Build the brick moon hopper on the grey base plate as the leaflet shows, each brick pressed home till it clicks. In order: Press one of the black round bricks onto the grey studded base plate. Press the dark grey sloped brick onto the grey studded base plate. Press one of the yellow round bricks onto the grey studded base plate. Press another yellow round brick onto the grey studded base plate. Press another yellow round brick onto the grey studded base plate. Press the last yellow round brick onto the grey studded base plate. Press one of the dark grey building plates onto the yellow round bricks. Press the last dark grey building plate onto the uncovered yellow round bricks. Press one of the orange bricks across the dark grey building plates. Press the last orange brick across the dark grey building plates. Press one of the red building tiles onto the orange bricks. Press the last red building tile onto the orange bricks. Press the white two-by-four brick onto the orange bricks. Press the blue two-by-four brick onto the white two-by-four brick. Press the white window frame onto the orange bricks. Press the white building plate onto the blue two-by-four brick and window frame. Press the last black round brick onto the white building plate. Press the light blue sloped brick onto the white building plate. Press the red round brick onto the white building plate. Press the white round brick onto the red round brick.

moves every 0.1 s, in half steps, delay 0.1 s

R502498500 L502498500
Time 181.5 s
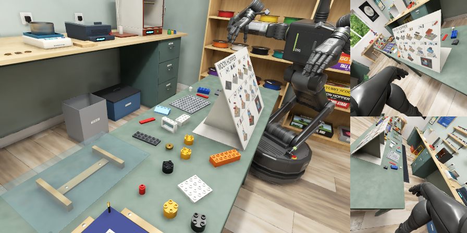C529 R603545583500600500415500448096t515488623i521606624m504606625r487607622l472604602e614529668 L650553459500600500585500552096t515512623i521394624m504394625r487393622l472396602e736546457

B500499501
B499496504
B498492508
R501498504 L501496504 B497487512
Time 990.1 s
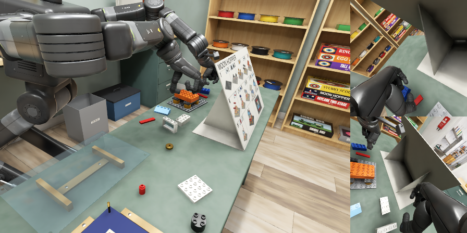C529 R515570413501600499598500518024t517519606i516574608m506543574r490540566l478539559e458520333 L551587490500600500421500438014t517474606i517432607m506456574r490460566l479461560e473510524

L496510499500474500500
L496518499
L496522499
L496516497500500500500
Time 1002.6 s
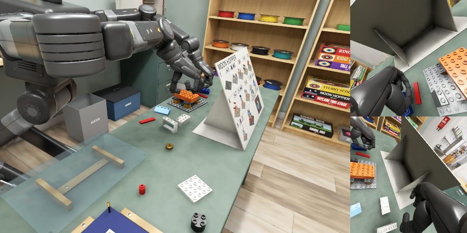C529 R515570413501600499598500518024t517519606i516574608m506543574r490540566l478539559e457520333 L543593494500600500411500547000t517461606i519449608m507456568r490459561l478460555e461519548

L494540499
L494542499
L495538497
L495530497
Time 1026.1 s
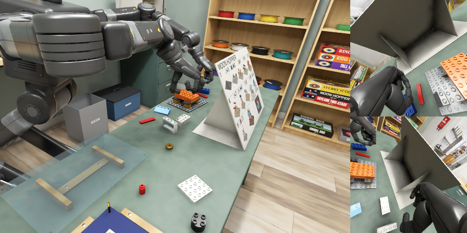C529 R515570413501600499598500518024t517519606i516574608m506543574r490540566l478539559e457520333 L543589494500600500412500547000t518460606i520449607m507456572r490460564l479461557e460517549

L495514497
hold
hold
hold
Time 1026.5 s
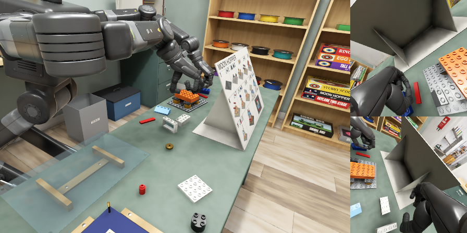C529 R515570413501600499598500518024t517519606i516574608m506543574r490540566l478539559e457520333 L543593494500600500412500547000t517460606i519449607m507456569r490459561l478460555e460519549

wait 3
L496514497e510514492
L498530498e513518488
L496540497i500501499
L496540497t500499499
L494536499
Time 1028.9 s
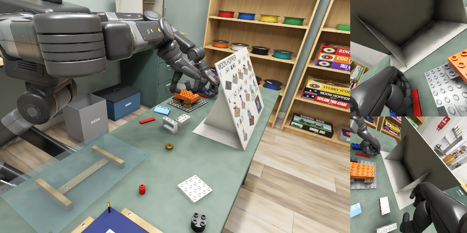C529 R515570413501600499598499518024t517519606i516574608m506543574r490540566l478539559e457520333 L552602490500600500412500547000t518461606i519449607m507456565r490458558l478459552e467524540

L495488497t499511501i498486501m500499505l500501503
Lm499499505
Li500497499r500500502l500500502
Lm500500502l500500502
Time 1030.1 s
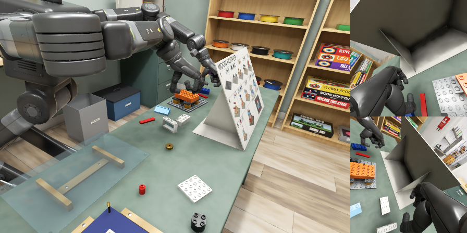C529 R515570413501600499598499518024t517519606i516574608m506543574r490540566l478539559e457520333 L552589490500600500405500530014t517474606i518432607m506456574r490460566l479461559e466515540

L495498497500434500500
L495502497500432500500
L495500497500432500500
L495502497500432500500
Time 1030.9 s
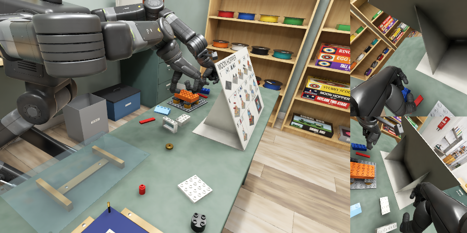C529 R515570413501600499598499518024t517519606i516574608m506543574r490540566l478539559e458520333 L551587490500600500418500442015t517474606i518432607m506456574r490460566l479461560e473511525

L496508499500474500500
L496518499
L496520499
L496518497
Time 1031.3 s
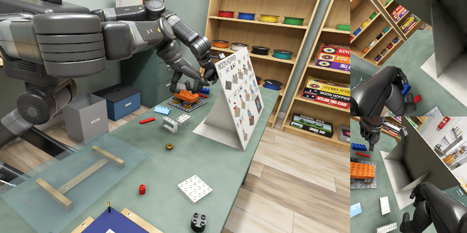C529 R515570413501600499598500518024t517519606i516574608m506543574r490540566l478539559e458520333 L551589490500600500432500427015t517474606i518432607m506456574r490460566l479461560e475513520

L496510497
hold
L498500500
hold
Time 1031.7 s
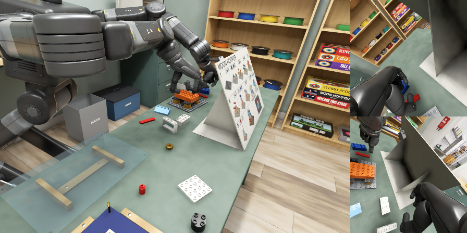C529 R515570413501600499598500518024t517519606i516574608m506543574r490540566l478539559e458520333 L551591490500600500432500427015t517474606i518432607m506456574r490460566l479461560e475515520

hold
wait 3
L496494497t500495500i500505500
L496484497e501496494
L494464499500508500500
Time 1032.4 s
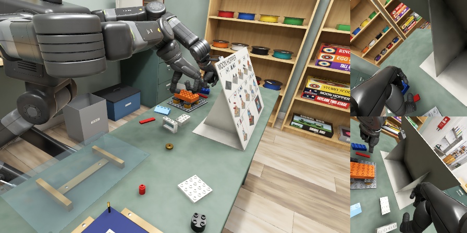C529 R515570413501600499598500518024t517519606i516574608m506543574r490540566l478539559e458520333 L551591490500600500432500427013t517473606i518433607m506456574r490460566l479461560e475515520

L492450500500520500500i501505500
L489454502500538500500
L487470504500552500500t500498500i500505500
L485486505500562500500t500497500i500505500e474496560
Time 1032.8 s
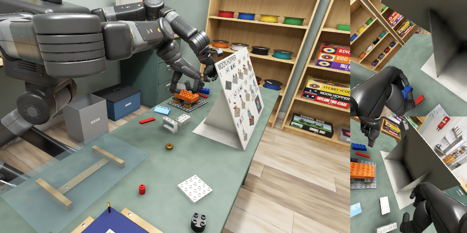C529 R515570413501600499598499518024t517519606i516574608m506543574r490540566l478539559e458520333 L550583490500600500423500437006t517469606i518440608m506456574r490460566l479461560e472509524

L485494505500564500500i500505500
L483500505500568500500t501497500i501505500
L483500505500568500500t501497500i501505500
L483502505500568500500t500497500
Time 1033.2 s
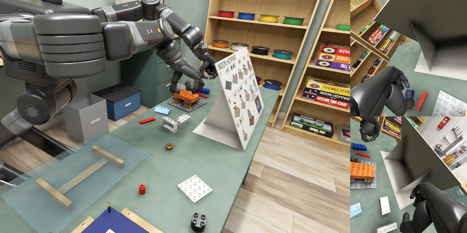C529 R515570413501600499598500518024t517519606i516574608m506543574r490540566l478539559e458520333 L547581492500600500403500476000t517466606i519445608m506456574r490460566l479461560e466508537

L483500503500568500500t500497500e475522544
L483500503500566500500t500497500e481524535
L485502503500560500500t500496500e487526526
L487516504500548500500t500496500
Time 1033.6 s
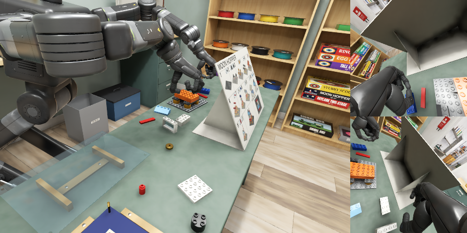C529 R515570413501600499598499518024t517519606i516574608m506543574r490540566l478539559e457520333 L545580493500600500403500523000t518462606i520448608m506456574r490460566l479461560e461511546

L491528502498534500500t500495500
L492548500500518500500t500498498i500503498m500500499r500500499l500499499
L494560499m500500497r500500497l500499498
L495552497l501500497
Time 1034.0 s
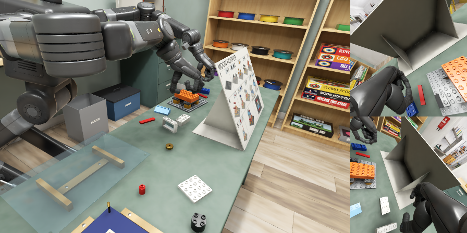C529 R515570413501600499598500518024t517519606i516574608m506543574r490540566l478539559e457520333 L543586494500600500411500547000t517459607i519448608m506456574r490460566l479461559e460516549

L495532497500500500500m500500497r500500497l501500497
L495512495m500500497r500499498
Lr500499498
Lm500500498l500499499
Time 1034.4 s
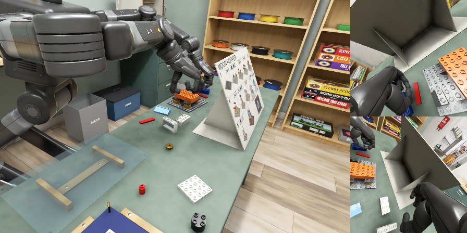C529 R515570413501600499598500518024t517519606i516574608m506543574r490540566l478539559e457520333 L543593494500600500412500547000t517460606i519449607m507456570r490460562l479461556e460520549

hold
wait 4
L496514499
L496528499
L496542499e513524488
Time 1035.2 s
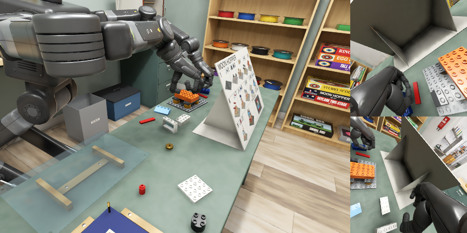C529 R515570413501600499598499518024t517519606i516574608m506543574r490540566l478539559e457520333 L543595494500600500412500547000t517460606i519449607m507456568r490459561l479460555e461520549

L496542497
L496538497
L495528497i500502499
L495522497
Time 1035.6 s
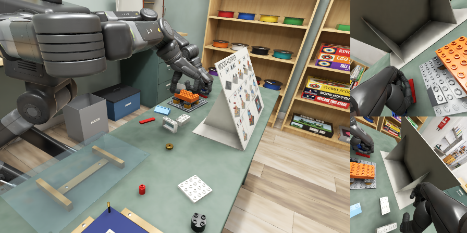C529 R515570413501600499598500518024t517519606i516574608m506543574r490540566l478539559e457520333 L543603494500600500412500547000t517460606i519449607m507456568r490459561l479460555e462523547

L496518497
L501512494i500501499
L508510491t501497499i501502500
L522510484t501496499m500500498r499499498l500500499
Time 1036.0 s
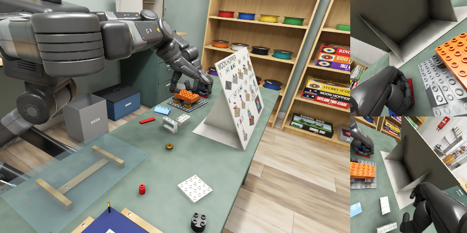C529 R515570413501600499598499518024t517519606i516574608m506543574r490540566l478539559e457520333 L544604494500600499412501547000t517461605i520450606m507456568r490459561l479460555e463525547

L533510480i500502500l500500498
L528510481i500503500m500500497r500499498
L517510485r500499498l500499498
L505510493
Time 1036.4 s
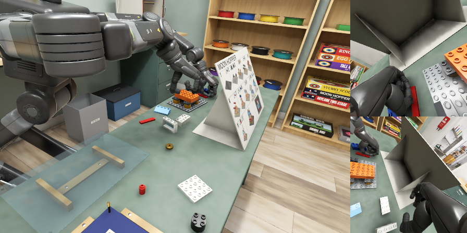C529 R515570413501600499598500518024t517519606i516574608m506543574r490540566l478539559e458520333 L551604491500600499412500547000t517461605i520451607m507456566r490458559l478460553e466527542

L499508496i500502499
L495498497
L493484496m500499500
L495468497t501500500i499498500m500500502r500501501l501501501e500490500
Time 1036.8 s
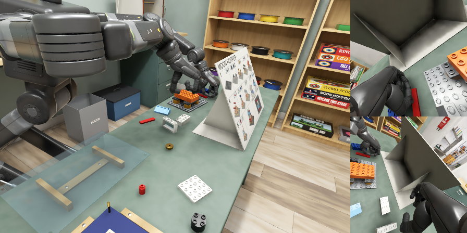C529 R515570413501600499598500518024t517519606i516574608m506543574r490540566l478539559e458520333 L552604490500600500412500547000t517461606i520450607m507456565r490458558l478459552e467528540

L495456497t500507502i498489501m500501505r500502503l501502503e500486500
L495468497t500510499i498484501m500503506r500502507l501502506
Lt499512500i498486500m499500507
Lt500508500r500500504
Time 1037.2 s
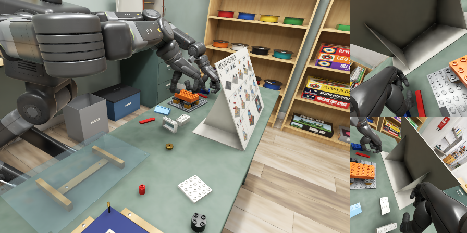C529 R515570413501600499598499518024t517519606i516574608m506543574r490540566l478539559e457520333 L552598490500600500412500547005t518468606i518437608m507458570r490460563l479461557e467523541

Lr500500502l500500502
Lt500501500
L495496497r500500501
L495490497
L496474497500494500500
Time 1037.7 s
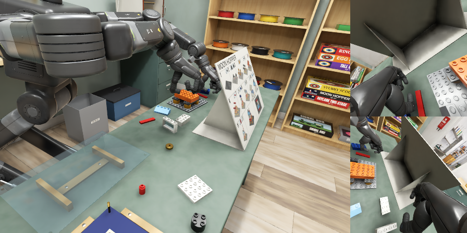C529 R515570413501600499598500518024t517519606i516574608m506543574r490540566l478539559e458520333 L552598490500600500412500547014t517474606i517432608m506456574r490460566l479461559e467523541

L496456497500486500500
L495450497500472498500
L493460496502456500500e503458482
L495478497502444500500
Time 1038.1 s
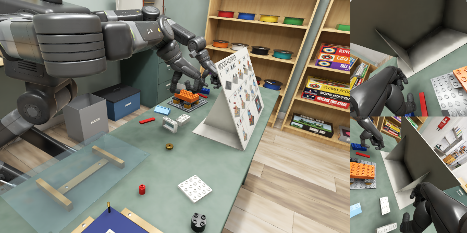C529 R515570413501600499598500518024t517519606i516574608m506543574r490540566l478539559e458520333 L552590490500600499408500538014t517474606i517432608m506456574r490460566l479461559e466518542

L496490497500436500500
L495500497500432500500
L495500497500432500500e521512467
L495502497500432500500
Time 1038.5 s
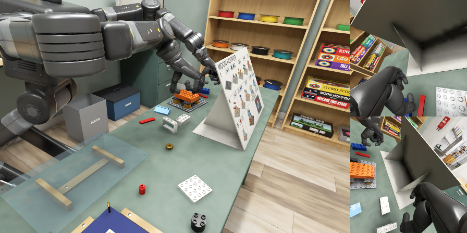C529 R515570413501600499598500518024t517519606i516574608m506543574r490540566l478539559e457520333 L551587490500600500400500497014t517474606i517432608m506456574r490460566l479461559e467511536

L495502497500432500500
L496500497500432500500
L495500497500436500500
L494502499502446500500e523512447
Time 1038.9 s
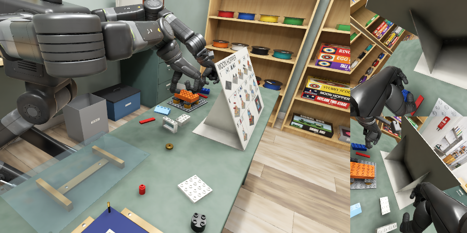C529 R515570413501600499598500518024t517519606i516574608m506543574r490540566l478539559e458520333 L551587490500600500412500452014t517474606i517432608m506456574r490460566l479461559e472512528

L494504499502460500500
L496508499500474500500
L496516497500488500500
L496520497
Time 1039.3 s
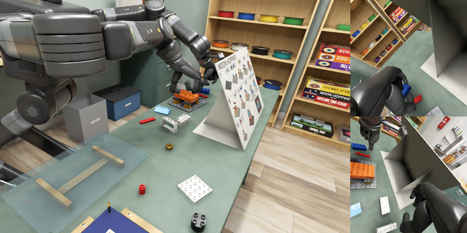C529 R515570413501600499598499518024t517519606i516574608m506543574r490540566l478539559e458520333 L551588490500600500431500428014t517474606i517432608m506456574r490460566l479461559e475513521

L498518500
L498510500
L496504497500500500500
L496500497
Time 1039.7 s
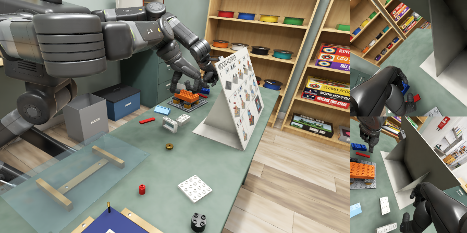C529 R515570413501600499598500518024t517519606i516574608m506543574r490540566l478539559e458520333 L551591490500600500432500427014t517474606i517432608m506456574r490460566l479461559e475515520

hold
hold
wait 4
L496494499t500495500i500505500
L496484499500502500500
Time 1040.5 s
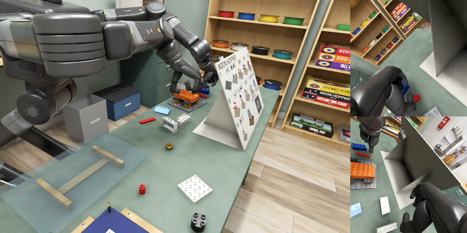C529 R515570413501600499598500518024t517519606i516574608m506543574r490540566l478539559e458520333 L551591490500600500432500427014t517473606i517432608m506456574r490460566l479461559e475515520

L494464499500510500500
L492452498500520500500i500505500
L489456502500536500500t500499500i500505500e482478537
L487470504500550500500t500499500i500505500
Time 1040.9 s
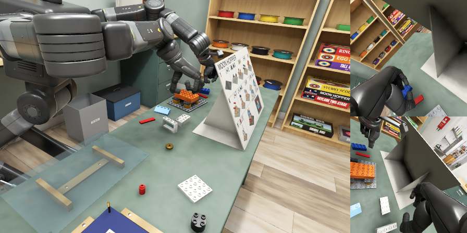C529 R515570413501600499598500518024t517519606i516574608m506543574r490540566l478539559e458520333 L550584490500600500425500434006t517468606i518438608m506456574r490460566l479461559e474512523

L485484505500562500500t500497500i501505500
L485494505500566500500t500497500i501505500
L485500505500566500500t501497500i501506500e472514558
L483502503500568500500t500497500i500505499e471512553
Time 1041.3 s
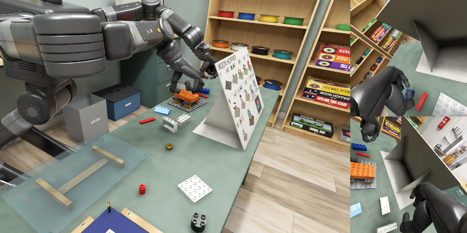C529 R515570413501600499598499518024t517519606i516574608m506543574r490540566l478539559e458520333 L548581492500600500404500471001t517466606i519444608m506456574r490460566l479461559e468509534

L483500503500568500500t500497500i500504499
L483504505500568500500t500497500
L485498505498566500500t500497500
L483502505498560500500t500496500
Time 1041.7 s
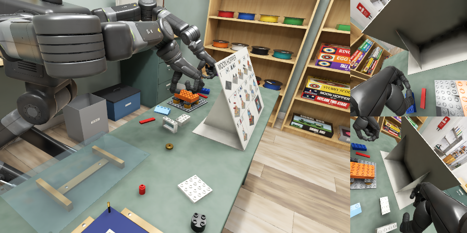C529 R515570413501600499598499518024t517519606i516574608m506543574r490540566l478539559e458520333 L545581493500600500401500517000t518462607i519448608m506456574r490460566l479461559e462511545

L487514504500548500500t500495500
L490528500500534498500t500500499e503530505
L492548498500518500500t500498498i500503498m500500499r500500498l500500499e509534498
L494558499i501504498m500500497r500500497l500500498e511536494
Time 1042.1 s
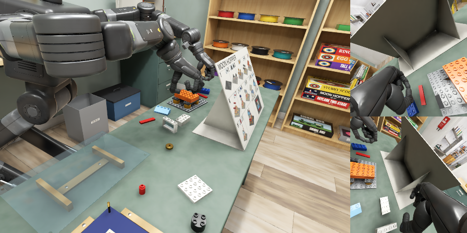C529 R515570413501600499598500518024t517519606i516574608m506543574r490540566l478539559e458520333 L543584494500600500411501546000t517460607i519447608m506456574r490460566l479461559e459516549

L495552497t501497498i501504498r500500497l501500497
L496532497t500498499i500503499m500500497r500500497
L495514497i500502499m500500497r500499498l500499498
Lt500498499r500499498
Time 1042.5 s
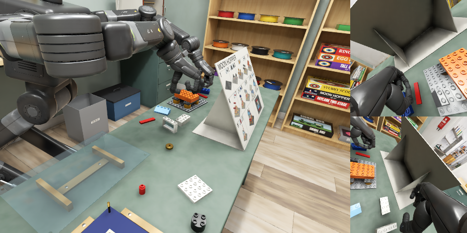C529 R515570413501600499598500518024t517519606i516574608m506543574r490540566l478539559e458520333 L543593494500600499412500547000t517460606i519449607m506456570r490460562l479461556e460520549

Ll500499499
hold
L496500497
hold
hold
Li500501499
Lt500499499
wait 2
L496514497
L496528497
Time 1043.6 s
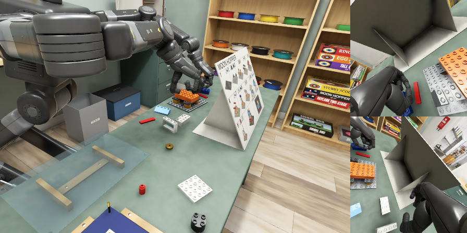C529 R515570413501600499598500518024t517519606i516574608m506543574r490540566l478539559e458520333 L543593494500600499412500547000t517461606i519449607m506456568r490459561l479460555e460520549

L496540497
L495542497
L495538497
L495528497
